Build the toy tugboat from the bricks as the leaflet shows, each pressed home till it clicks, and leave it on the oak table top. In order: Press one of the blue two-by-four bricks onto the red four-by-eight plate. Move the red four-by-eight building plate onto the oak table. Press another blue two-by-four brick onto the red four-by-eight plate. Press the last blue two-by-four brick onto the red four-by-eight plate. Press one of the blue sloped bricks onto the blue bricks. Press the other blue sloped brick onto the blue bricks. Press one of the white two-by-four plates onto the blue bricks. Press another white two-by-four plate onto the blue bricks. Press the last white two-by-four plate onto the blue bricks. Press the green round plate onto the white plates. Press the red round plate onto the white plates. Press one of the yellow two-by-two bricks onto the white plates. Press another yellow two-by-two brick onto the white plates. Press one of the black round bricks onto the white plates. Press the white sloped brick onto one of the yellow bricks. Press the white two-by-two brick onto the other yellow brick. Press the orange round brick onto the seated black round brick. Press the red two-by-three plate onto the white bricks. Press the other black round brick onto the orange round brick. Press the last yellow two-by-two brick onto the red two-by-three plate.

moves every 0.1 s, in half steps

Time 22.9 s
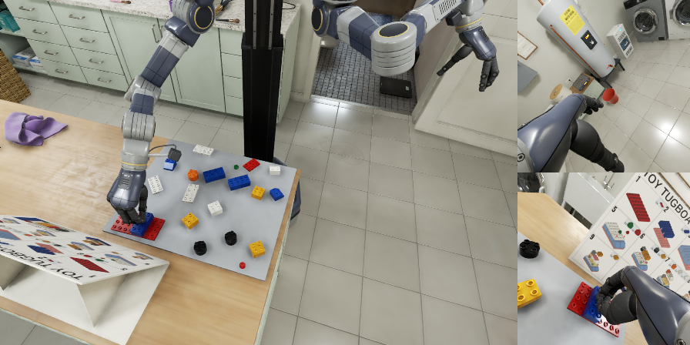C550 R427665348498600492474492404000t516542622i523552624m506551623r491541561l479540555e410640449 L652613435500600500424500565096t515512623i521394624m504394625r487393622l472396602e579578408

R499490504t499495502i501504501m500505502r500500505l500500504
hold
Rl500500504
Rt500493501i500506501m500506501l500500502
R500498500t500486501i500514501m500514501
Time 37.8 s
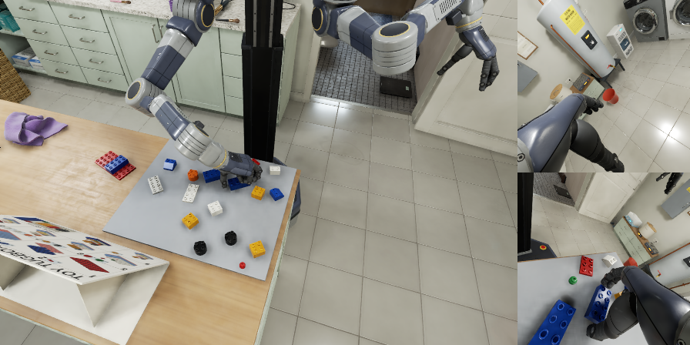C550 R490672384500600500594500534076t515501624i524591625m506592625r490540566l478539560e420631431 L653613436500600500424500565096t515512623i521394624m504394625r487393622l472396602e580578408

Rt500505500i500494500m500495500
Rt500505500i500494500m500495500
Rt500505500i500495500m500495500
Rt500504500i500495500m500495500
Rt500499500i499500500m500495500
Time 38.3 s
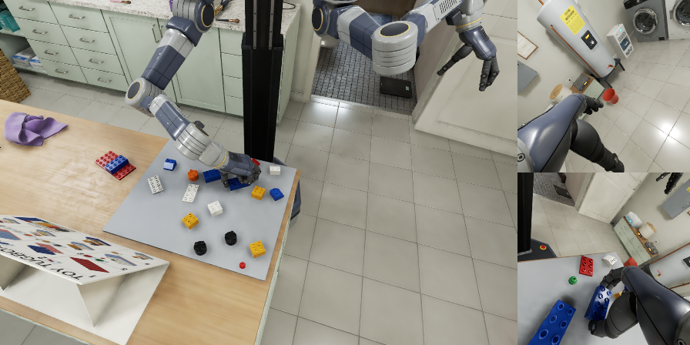C550 R490671384500600500594500534062t515507624i524583625m506583625r490540566l478539560e420631431 L653613436500600500424500565096t515512623i521394624m504394625r487393622l472396602e580578408

Rt500501500i499499500m500499500
Rt500514500i499494500m500496500r500500499l501500499
Rt501527497i499488499m500491498r500500497l501500497
R499496502t502534494i499484498m499485496
R499474502i499483498r500500497l501500497
R497454503500502500500t502533493i499481497m499483496r500500497l500500498
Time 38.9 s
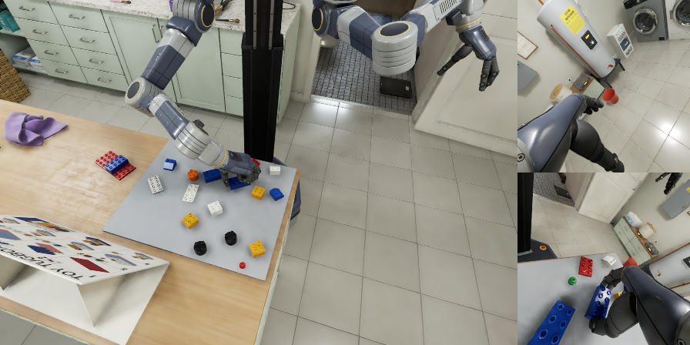C550 R490669384500600500594500534058t515510624i523583625m506583625r491540563l479539557e420630431 L653613436500600500424500565096t515512623i521394624m504394625r487393622l472396602e580578408

R480460507500512500500l500500498
R462476511500526500500r500500497l500500498e463502531
R450488513500534500500
R446496513500536500500t503533494i499482498r499500497l500501498
R446500513501536498500
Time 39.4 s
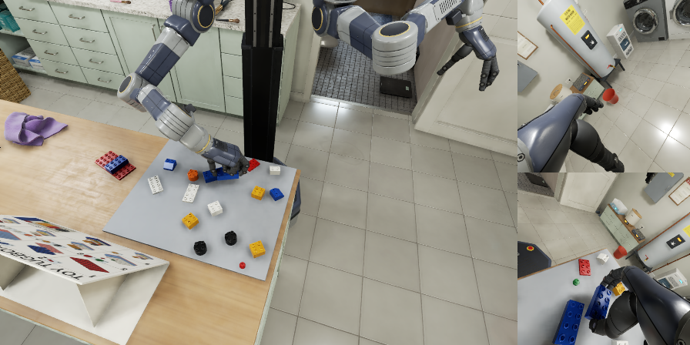C550 R480663386500600500599500510058t515510624i524582625m506582625r490540559l479540553e411632439 L652613436500600500424500565096t515512623i521394624m504394625r487393622l472396602e580578408

R446500513500536500500
R446500513500536500500r500501499l500501498
R447498514500536500500
R447498514500536500500e482514553
R447500514502536501500r500501499e484512552
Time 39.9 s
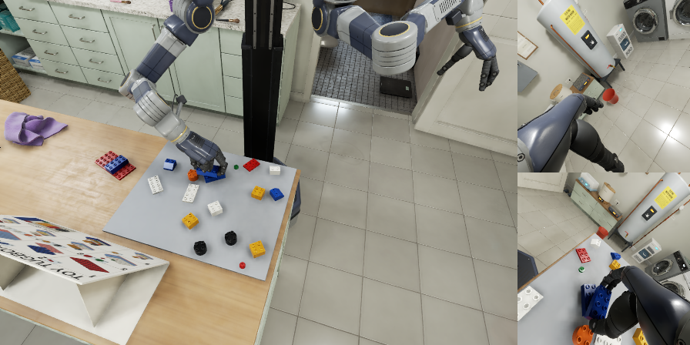C550 R466663390500600500597500476058t515510624i524582625m506582625r490541557l478541551e404638456 L652613436500600500424500565096t515512623i521394624m504394625r487393622l472396602e580578408

R446500513502536501500e491514552
R446498512499536502500e495516552
R448498512500536500500m500484496r500502499l500501500e498516551
R448500512500536500500
R447500514500536500500
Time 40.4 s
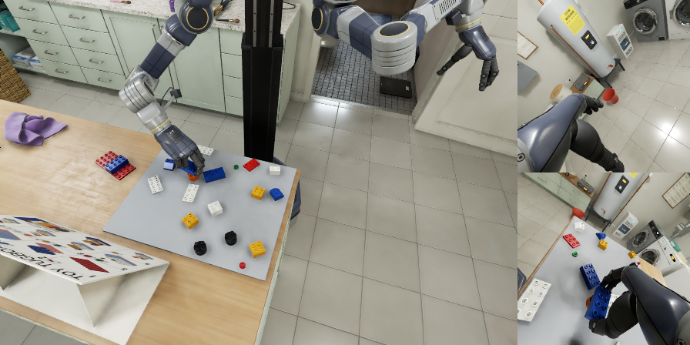C550 R451663392500600500583500443058t515510624i524582625m506582625r490543556l478542551e403643471 L652613436500600500424500565096t515512623i521394624m504394625r487393622l472396602e580578408

R447498514500536500500
R447498514501536503500
R447500514501534503500
R448500512500534500500
R448500512500536500500e512510535
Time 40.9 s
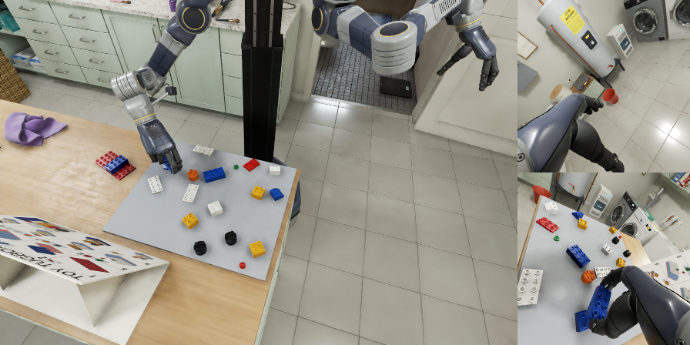C550 R436663396500600500559500419058t515510624i524582625m506582625r490543556l478542551e407647482 L652613436500600500424500565096t515512623i521394624m504394625r487393622l472396602e580578408

R447498514500536500500e511508532
R447498514500536500500e513510528
R446498512500536500500e515510523
R446500512500536500500e516508521
R447500514500536500500e514508518
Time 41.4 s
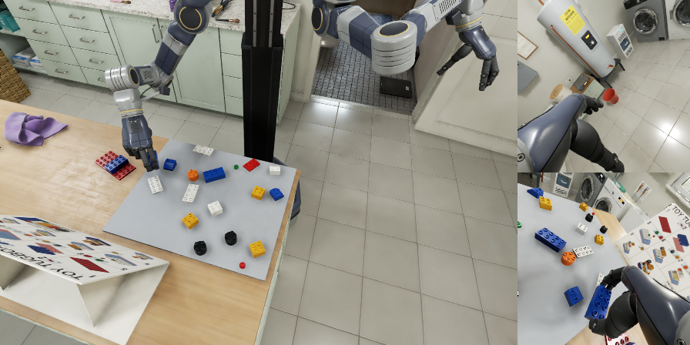C550 R421663399501600500527500404058t515510624i524582625m506582625r490543556l478542551e411650490 L652613436500600500424500565096t515512623i521394624m504394625r487393622l472396602e579578408

R447498514501536503500
R447498514501536503500
R448500512500536500500
R448500512500536500500
R447498514499536502500e517510500
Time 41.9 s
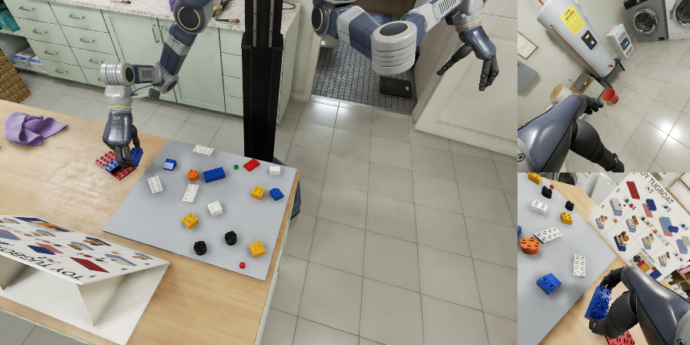C550 R407663402500600500492500400058t515510624i524582625m506582625r490543556l478542551e414652493 L652613436500600500424500565096t515512623i521394624m504394625r487393622l472396602e579578408

R447498514499536502500e530520488
R448498512500538500500e532522478
R448500512500536500500e519512484
R448500512500536500500
R452500514502534501500
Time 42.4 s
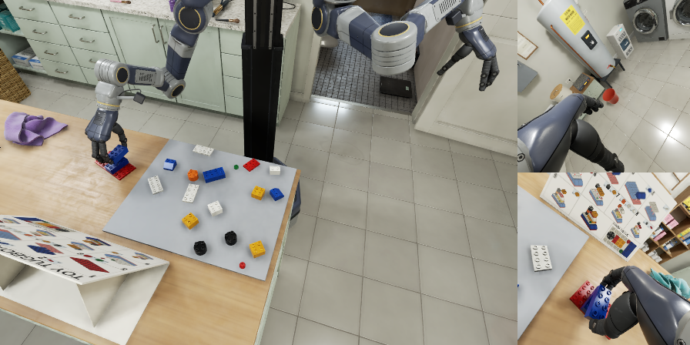C550 R392663405500600500458500409058t515510624i524582625m506582625r490543556l478542551e420655490 L652613436500600500424500565096t515512623i521394624m504394625r487393622l472396602e579578408

R456500513502530501500
R467506509499522502500
R479510505499514502500
R490508505500508500500
hold
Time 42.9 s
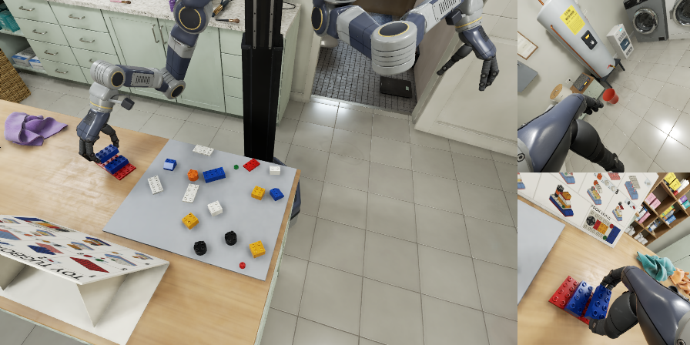C550 R384665406500600501442501419058t515510624i524582625m506582625r490543556l478542551e420656490 L652613436500600500424500565096t515512623i521394624m504394625r487393622l472396602e579578408

hold
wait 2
R502502501498500499500
R502506501497502497500
R501510503
R499514502
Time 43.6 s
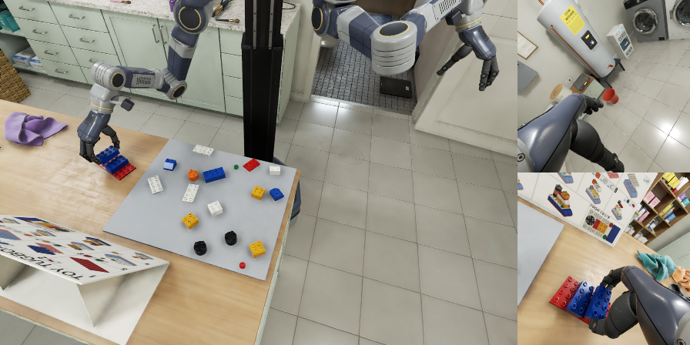C550 R385666406502600499441500419058t515510624i524582625m506582625r490543556l478542551e422656490 L652613436500600500424500565096t515512623i521394624m504394625r487393622l472396602e579578408

R499518502e524512494
R499518502e527514491
R502514501
R502508501
Rt504533494m500484497
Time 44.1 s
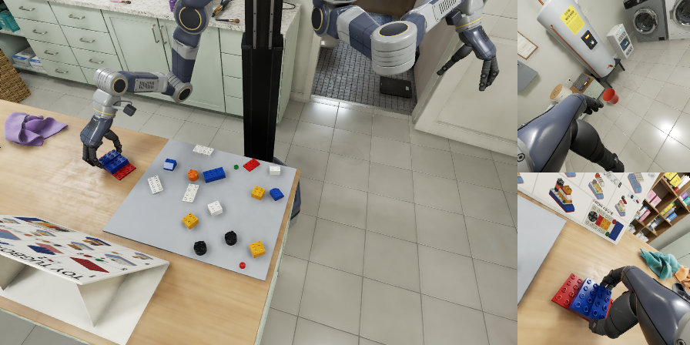C550 R385670406502600499441500419058t515510624i524582625m506582625r490543556l478542551e427659489 L652613436500600500424500565096t515512623i521394624m504394625r487393622l472396602e579578408

R501502503
R501504503
hold
R500504500
R500504500
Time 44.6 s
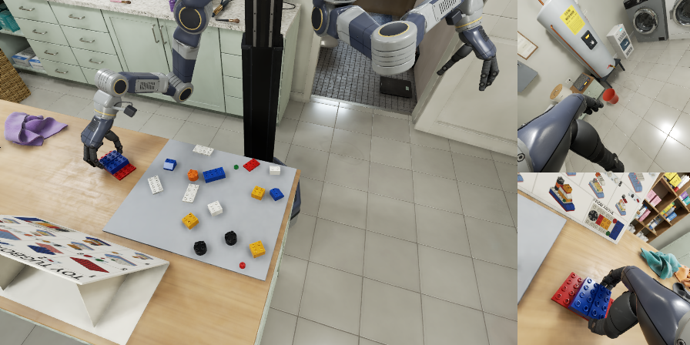C550 R385671406501600499441500419058t516509624i524582625m507582625r490543556l478542551e427659489 L652613436500600500424500565096t515512623i521394624m504394625r487393622l472396602e579578408

R500510500
R500516500e519508495
R499520502e526510493
R499526502e526508495
R500532500e522508498
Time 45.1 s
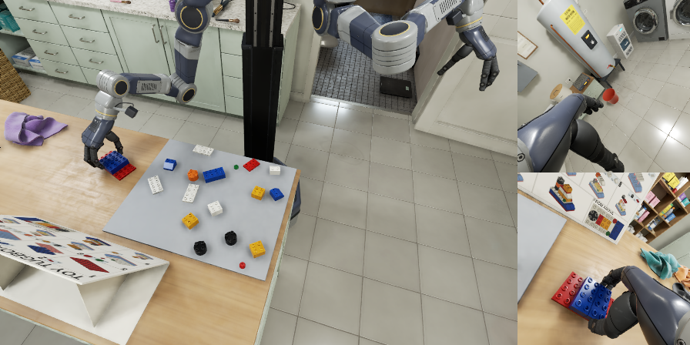C550 R385672406501600498441499419058t516509624i524582625m507582625r490543556l478542551e431660487 L653614436500600499424500565096t515512623i521394624m504394625r487393622l472396602e579578408

R500532500t501534493e519508501
hold
R499528502
R499518502
R499508502
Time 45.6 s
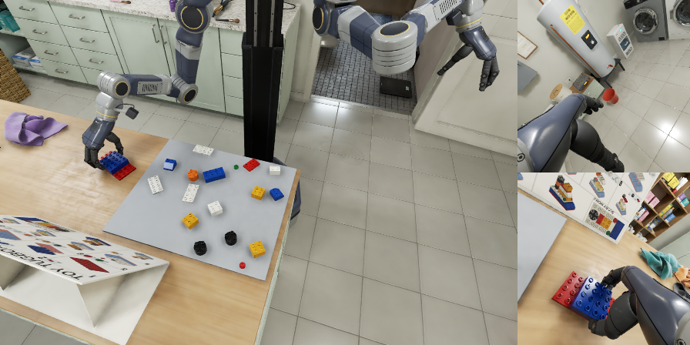C550 R385673406500600498441499419058t516509624i524581625m507581625r490543556l478542551e431660487 L653614436500600499424500565096t515512623i521394624m504394625r487393622l472396602e579578408

R501508503
R501508503
hold
hold
R499504502t501526497i499488499m499489498
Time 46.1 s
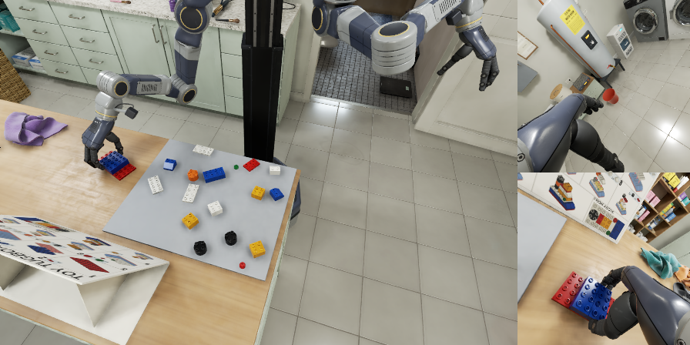C550 R385672406501600499441499419058t516509624i524581625m507581625r490543556l478542551e431660487 L653613436500600500424500565096t515512623i521394624m504394625r487393622l472396602e579578408

R499500502t500509500i500496500m500496500
Rt500499500i500501500m500501500
R501500503t500498500i500502500m500502500
R501498503t500498500i500503500m500503500
R499492502t500497500i500504500m500504500
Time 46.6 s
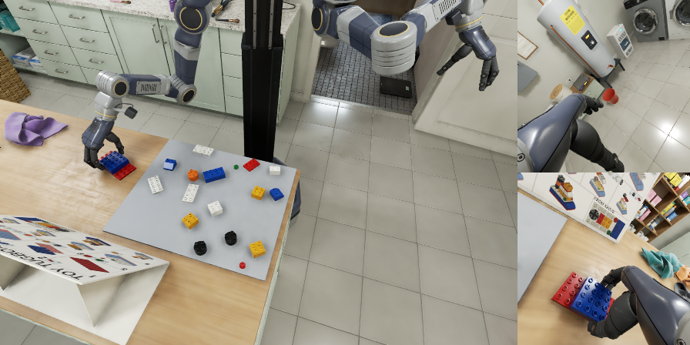C550 R385672406502600499441500419063t516506624i524584625m507584625r490543556l478542551e430660487 L652613436500600500424500565096t515512623i521394624m504394625r487393622l472396602e579578408

R499470502t500493500i500509500m500509500r500498504l501498503
R504452501500498500500t500495500i500507500m500507500r500499504l500499503
R517458500500486500500t499498500r500498507l500499504
R531474497500472500500r500499504l500499502
R539488494500466500500t499501500m499500500r500500503l501498504
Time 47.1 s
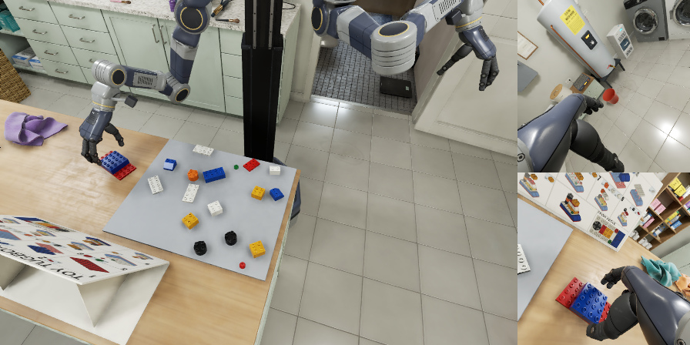C550 R389664406501600499450500413076t515501624i524592626m507592625r490541562l478540555e425658486 L652613436500600500424500565096t515512623i521394624m504394625r487393622l472396602e579578408

R541496492500464500500t500501500r500500502e495498507
R543500495498462499500l501499503e497498507
R543500495498462499500r500500502
R543500495500464500500r500500502l500500501
R543500495500464500500
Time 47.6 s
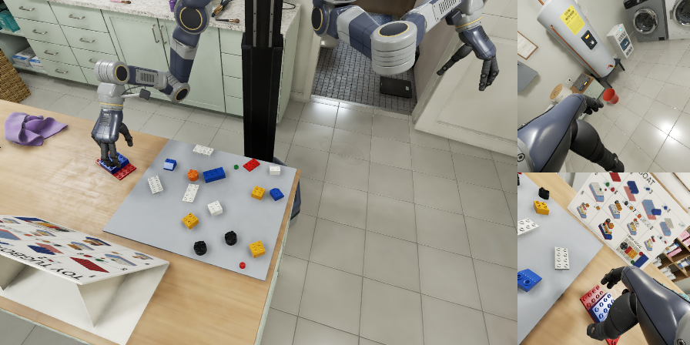C550 R400663403501600500483500401075t515501624i524592626m506592625r490541565l479539559e424658487 L652613436500600500424500565096t515512623i521394624m504394625r487393622l472396602e579578408

R543500493500464500500r500499501l500500501
R543500493500464500500
R541500494501462498500
R541500494501462498500
R543498495500464500500
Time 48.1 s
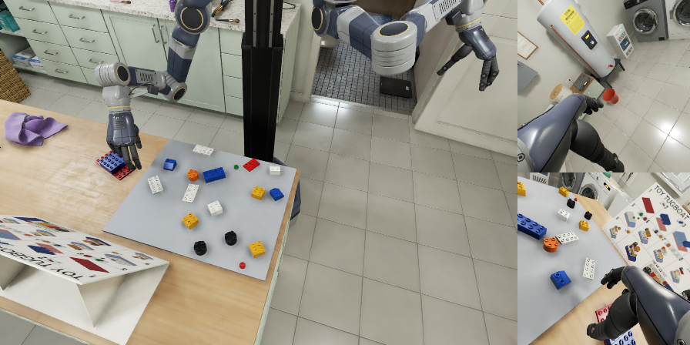C550 R412663401501600500519500402075t515501624i524592626m506592625r490540566l479539560e422657486 L652613436500600500424500565096t515512623i521394624m504394625r487393622l472396602e579578408

R543498495500464500500e481490495
R543500495500464500500e479488494
R543500495498464499500
R543500495498464499500
R543500495500462500500
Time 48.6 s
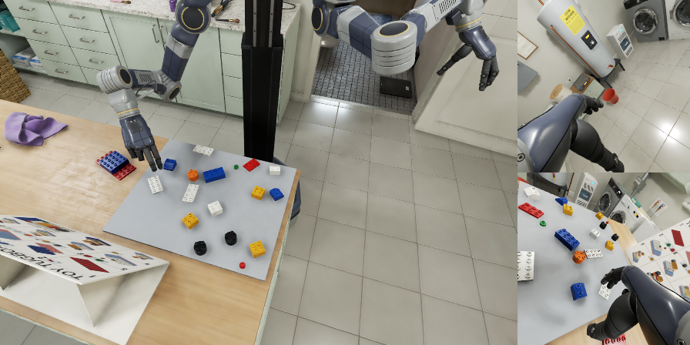C550 R424663400501600500552500414075t515501624i524592626m506592625r490540566l479539560e417654483 L652613436500600500424500565096t515512623i521394624m504394625r487393622l472396602e579578408

R541498494500462500500
R541498494500464500500
R543500495500464500500
R543500493501464498500
R543498493499464497500
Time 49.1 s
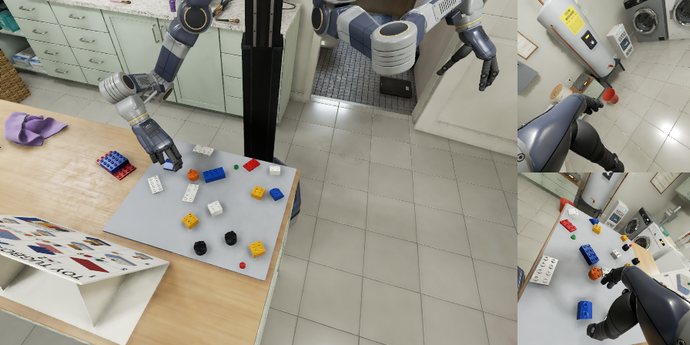C550 R436663397500600501578500438075t515501624i524592626m506592625r490540566l479539560e412651476 L652613436500600500424500565096t515512623i521394624m504394625r487393622l472396602e580578408

R543498495498464499500
R543500495500464500500
R543500495500462500500
R541500494500462500500e485480462
R543498495500464500500e487480461
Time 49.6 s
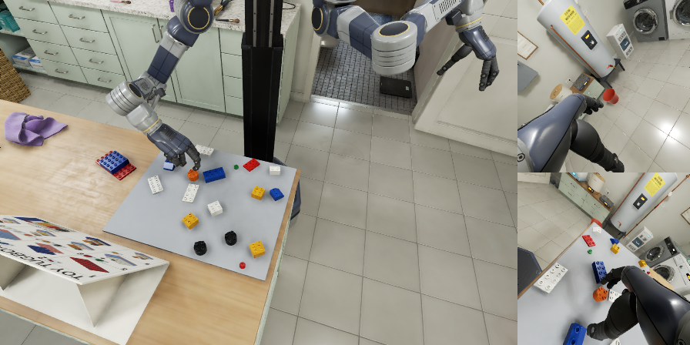C550 R448663396500600501595500470075t515501624i524592626m506592625r490540566l479539560e409646466 L652613436500600500424500565096t515512623i521394624m504394625r487393622l472396602e580578408

R543498495498464499500e493482457
R543500495498464499500
R543500495500464500500
R543498495500464500500
R541498494500464500500
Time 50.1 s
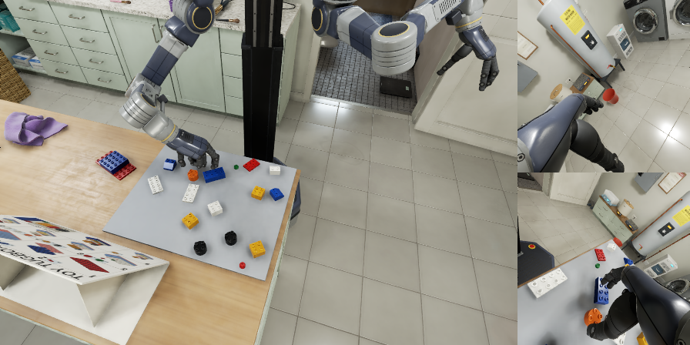C550 R460663394500600500600500504075t515501624i524592626m506592625r490540566l479539560e408641454 L652613436500600500424500565096t515512623i521394624m504394625r487393622l472396602e580578408

R541500494500464500500
R540500496499466497500
R534500496499470497500
R525508497500478500500
R515514499500486500500
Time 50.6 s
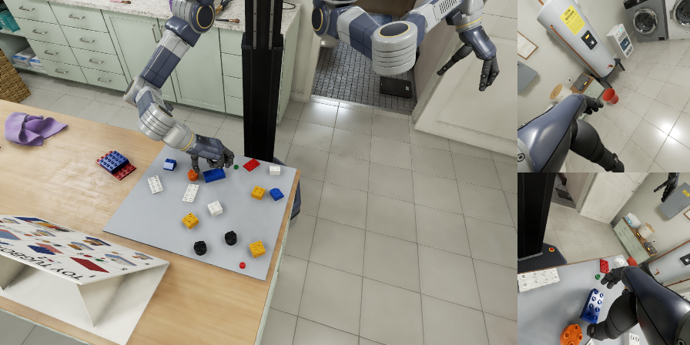C550 R470664392500600500594500533075t515501624i524592626m506592625r490540566l479539560e412637443 L653613436500600500424500565096t515512623i521394624m504394625r487393622l472396602e580578408

R507510503500492500500
hold
hold
hold
R497510501
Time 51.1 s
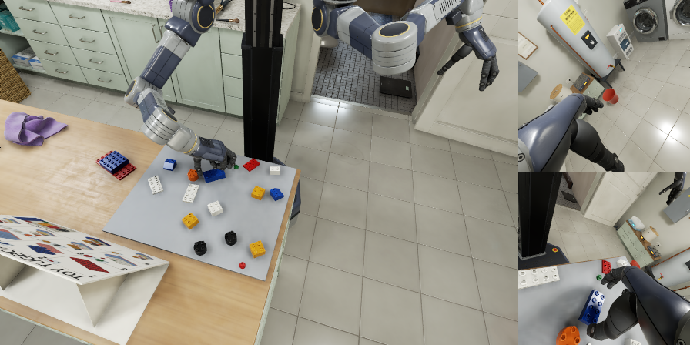C550 R471666392500600500593500537075t515501624i524592626m506592625r490540566l479539560e413637442 L652613436500600500424500565096t515512623i521394624m504394625r487393622l472396602e580578408

R497520501
R497522501
R499520502e499502504
R499516502e499500504
R499508502
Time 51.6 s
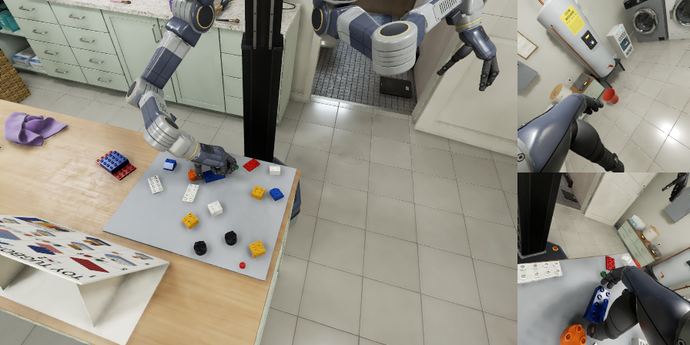C550 R471671392500600500593500536075t515501624i524592626m506592625r490540566l479539560e413638443 L652613436500600500424500565096t515512623i521394624m504394625r487393622l472396602e580578408

R499502502
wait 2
Rt500505500i500496500m500496500
Rm500495500
Rt500505500i500496500m500495500
Rt500505500i500495500m500495500
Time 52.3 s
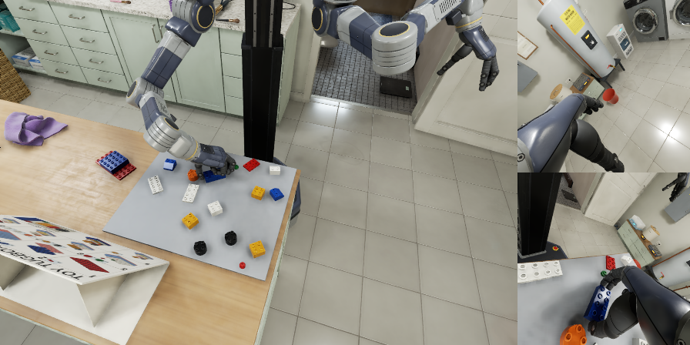C550 R471671392500600500593500537066t515506624i524587626m506587625r490540566l479539560e414638444 L652613436500600500424500565096t515512623i521394624m504394625r487393622l472396602e580578408

Rt500505500m500495500
Rt500505500i500495500m500495500
Rt500499500i499500500m501500500
Rt500512500i499495500m500495499r500500499l500501499
Rt501525497i499490499m500490498r500500497l501500498
Rt502534494i499484499m499484497l501500497
R499496502t502532494i499484498r500500497l501500497
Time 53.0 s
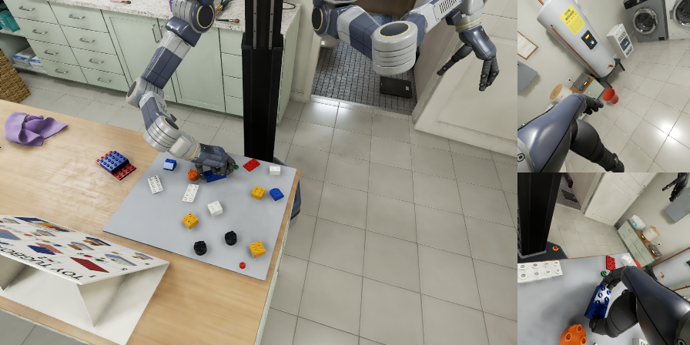C550 R471671392500600500593500537058t515511624i524584626m506584625r490540564l479539557e414638444 L652613436500600500424500565096t515512623i521394624m504394625r487393622l472396602e580578408

R499474502t502532493i499482498m500482496r500500497
R497454503498502499500r500500497l500500497
R483458506498514499500i499483498r500500497
R466476511500528500500
R455490511500534500500r500500497l500501498
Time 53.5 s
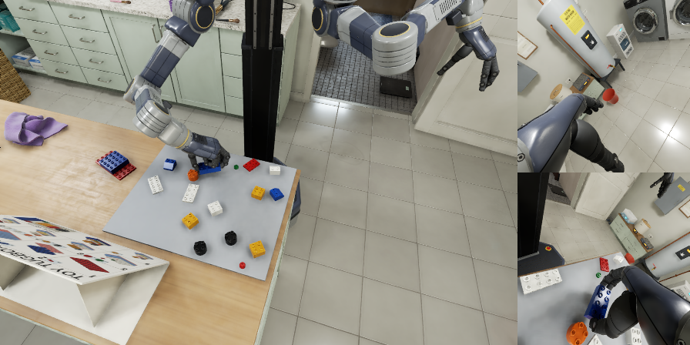C550 R466663393500600500597500523058t515511624i524583625m507583625r491540560l479539554e411638446 L653613436500600500424500565096t515512623i521394624m504394625r487393622l472396602e580578408

R453496512500536500500
R453500512502536501500e483516549
R454500513500536500500r499501499l500501499e488514549
R454498513500536500500
R454498513500536500500
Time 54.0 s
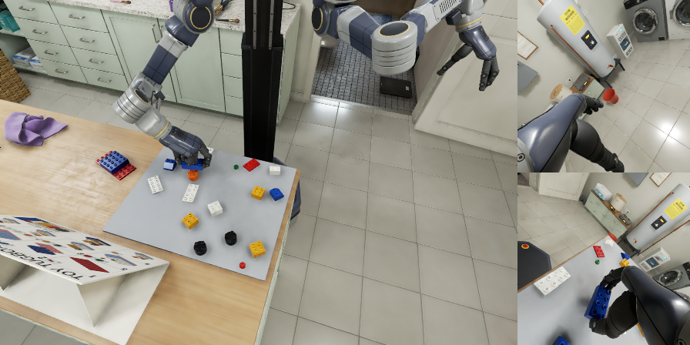C550 R453663396500600500599500488058t515511624i524583625m507583625r490540557l478541552e408643460 L652613436500600500424500565096t515512623i521394624m504394625r487393622l472396602e580578408

R453500510500536500500t503533493m499483496r500502499l500501499
R453500510500538500500
R454500513500538500500
R454498513500536500500
R453498512502536501500
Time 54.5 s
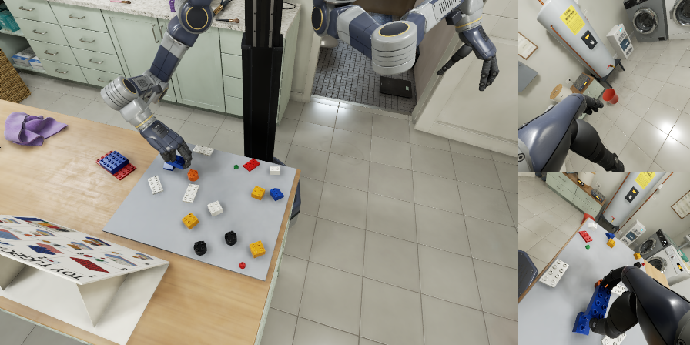C550 R440663398501600500589499454058t515511624i524583625m506583625r490542556l478542551e410649472 L652613436500600500424500565096t515512623i521394624m504394625r487393622l472396602e580578408

R453500512502536501500e508510535
R454500513500536500500e511510534
R454500513500536500500e514514531
R454498513499536502500e516514525
R455498511499536502500e517512524
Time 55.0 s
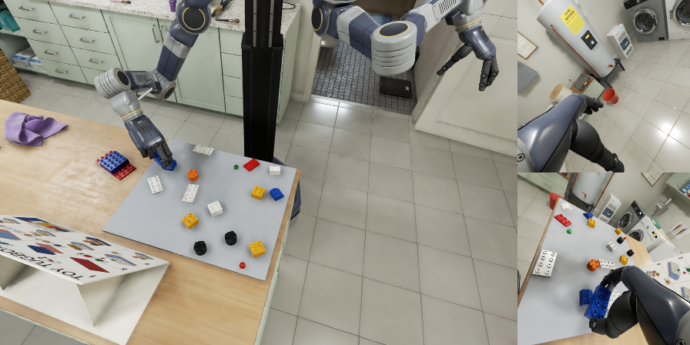C550 R427663401500600500567500426058t515511624i524583625m506583625r490542556l478542551e413652481 L652613436500600500424500565096t515512623i521394624m504394625r487393622l472396602e580578408

R453498510500538500500e517510522
R453500512500538500500e516510519
R454500513500536500500
R454500513502536501500
R454498513502536501500
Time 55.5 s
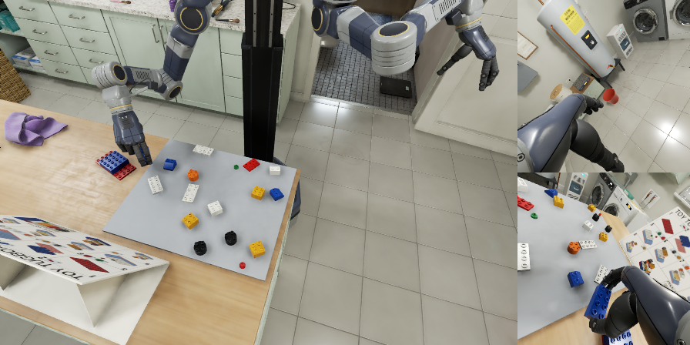C550 R415663404501600501537500407058t515511624i524583625m506583625r490542556l478542551e418655487 L652613436500600500424500565096t515512623i521394624m504394625r487393622l472396602e580578408

R454498513499536502500
R453500512499536502500
R453500512500536500500
R455500511500538500500
R455500511500538500500
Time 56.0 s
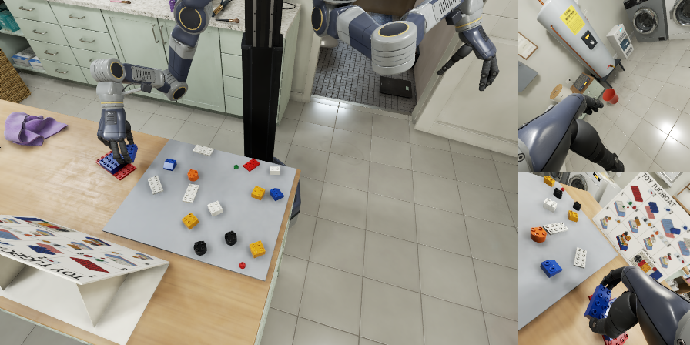C550 R402663406501600500502500400058t515511624i524583625m506583625r490542556l478542551e422657489 L652613436500600500424500565096t515512623i521394624m504394625r487393622l472396602e579578408

R454498513499536502500
R454498513499536502500
R454498513500536500500e512504490
R454500513500536500500
R455500511500536500500
